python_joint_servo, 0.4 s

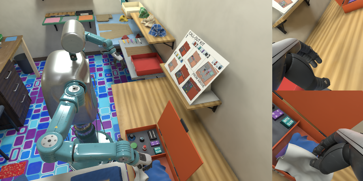R joints 90 110 -90 104 93 -51 -3, 346 -585 162, -10 1 -99, 99 -7 -10, 0, tips 16 42 123, 23 57 125, 4 56 124. L joints 80 94 -79 137 89 -41 3, 372 271 188, 2 -13 -99, -76 64 -10, 39, tips 15 -20 124, 21 -74 125, 4 -74 126. Torso joints 295. Base. Camera 234 -949 1012, 17 73 -66, 97 -23 0
right.servo_j([1.577, 1.928, -1.579, 1.811, 1.615, -0.891, -0.056])
right.gripper.move(0.000)
right.move_thumb(0.016, 0.042, 0.123)
right.move_index(0.023, 0.057, 0.125)
right.move_middle(0.004, 0.056, 0.124)
left.servo_j([1.391, 1.643, -1.371, 2.389, 1.554, -0.722, 0.051])
left.gripper.move(0.039)
left.move_thumb(0.015, -0.020, 0.124)
left.move_index(0.021, -0.074, 0.125)
left.move_middle(0.004, -0.074, 0.126)
torso.move(0.295)
base.move(0.000, 0.000, 0.000)

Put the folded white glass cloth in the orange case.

right.servo_j([1.552, 1.824, -1.609, 1.732, 1.593, -0.834, -0.025])
right.move_thumb(0.018, 0.065, 0.112)
right.move_index(0.020, 0.040, 0.118)
right.move_middle(0.004, 0.048, 0.121)
left.move_thumb(0.015, -0.020, 0.125)
